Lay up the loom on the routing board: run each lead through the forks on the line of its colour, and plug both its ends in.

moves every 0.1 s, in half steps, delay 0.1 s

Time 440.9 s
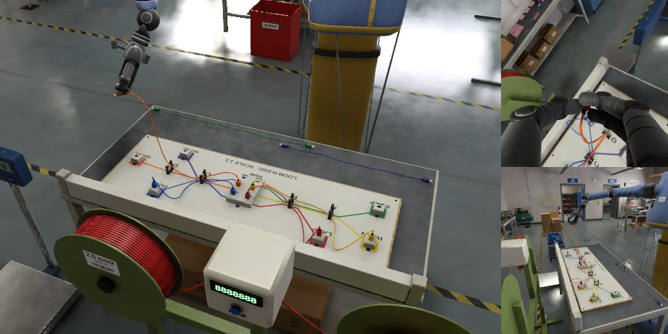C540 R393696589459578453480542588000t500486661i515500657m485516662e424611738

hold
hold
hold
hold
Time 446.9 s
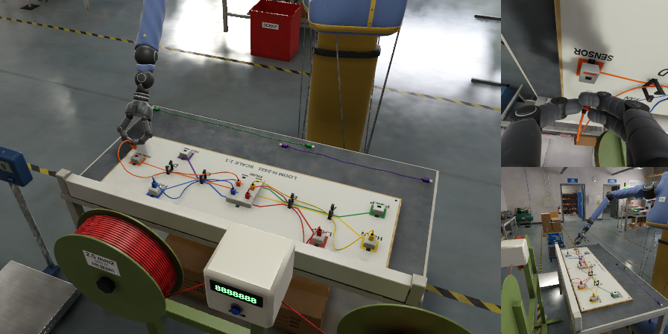C540 R388768609481576438596503473000t500486661i515500657m485516662e424620735

R504508505
R505516504498500501500
R505522504500500503500
R504520505
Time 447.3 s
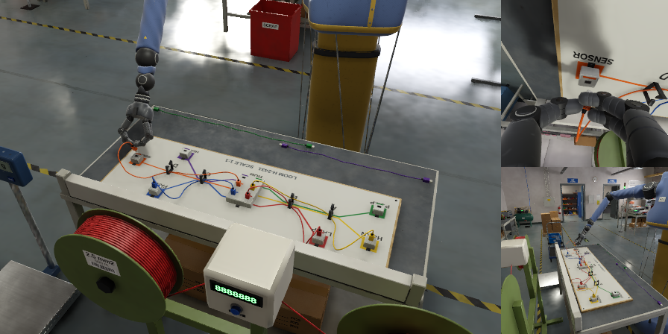C540 R388771609481576438596503473000t500486661i515500657m485516662e424621734

R501512504
hold
hold
hold
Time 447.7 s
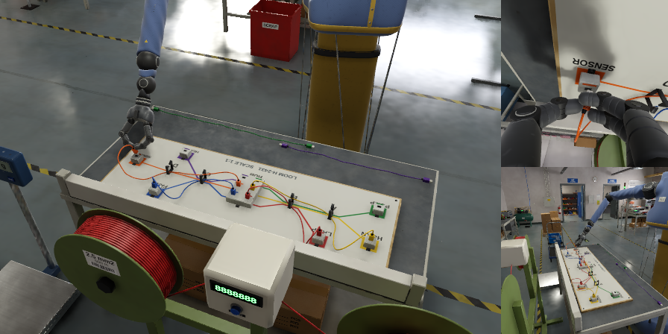C540 R388774610480576438596504473000t500486661i515500657m485516662e424623732

hold
R503496500
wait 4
R500496503
R495496504500500503500
R492498503
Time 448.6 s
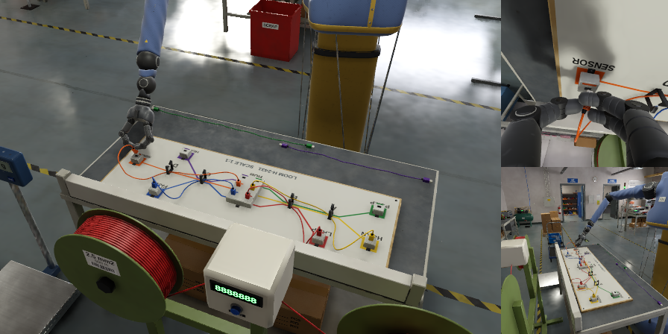C540 R388774610480576438596504473000t500486661i515500657m485516662e424623732

R496500501501500502500
R498500501
R500500500
R503500500
